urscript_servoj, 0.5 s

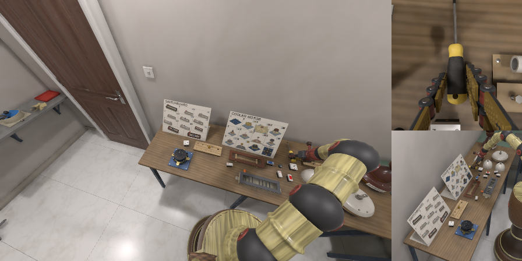R joints 49 52 18 70 39 26 106, 610 -545 30, 41 -6 -91, -14 -99 0, 33. Torso joints 271. Base. Camera 55 189 959, 64 5 -77, 7 -100 0
servoj([0.8511, 0.9071, 0.3192, 1.2161, 0.6795, 0.4483, 1.8466])
rq_move(192)
set_torso([0.271])
set_base([0.000, 0.000, 0.0000])

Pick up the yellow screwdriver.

servoj([0.8248, 0.9237, 0.2081, 1.2124, 0.3613, 0.5886, 2.1611])
rq_move(201)
set_base([0.000, 0.000, 0.0002])
